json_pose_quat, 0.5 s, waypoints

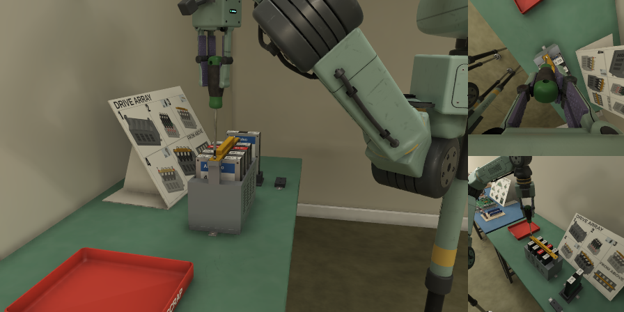R 592 -65 333, 1 -2 -100, 86 -52 2, 31. Base. Camera 406 682 385, 19 -95 -27, -98 -20 1
{"arm": {"position": [0.592, -0.065, 0.333], "rotation": [0.013, 0.871, 0.492, -0.001], "gripper": 0.031}, "base": [0.000, 0.000, 0.000]}

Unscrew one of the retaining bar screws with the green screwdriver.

{"arm": {"position": [0.591, -0.064, 0.338], "rotation": [0.013, 0.971, 0.240, 0.002], "gripper": 0.001}}
